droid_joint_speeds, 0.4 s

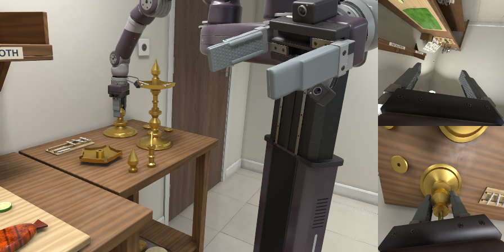R joints 53 61 57 27 1 34 -25, 335 -548 89, 2 -1 -100, 48 88 0, 44. L joints 84 21 48 120 -74 -74 -1, 293 428 377, 94 13 -31, -18 98 -12, 94. Torso joints 922. Base. Camera 447 713 403, -30 -91 -28, -95 30 5

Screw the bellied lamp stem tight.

[0.01, -0.01, 0.00, 0.02, 0.00, 0.01, -0.63, 0.40, 0.00, 0.00, 0.00, 0.00, 0.00, 0.00, 0.00, 0.00, 0.000, 0.000, 0.000, 0.000]
